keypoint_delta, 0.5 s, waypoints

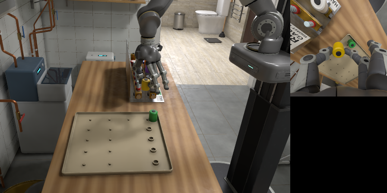R 34 514 1108, 2 100 -2, 73 -3 -68, 30, tips 0 -28 176, 30 95 177, 0 25 177, -30 95 176. Base. Camera 677, 3 47 88, 100 -6 0

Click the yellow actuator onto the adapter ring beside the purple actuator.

R520465689512501491490501511t500525490i500500500m500462483r500500500 B500500500
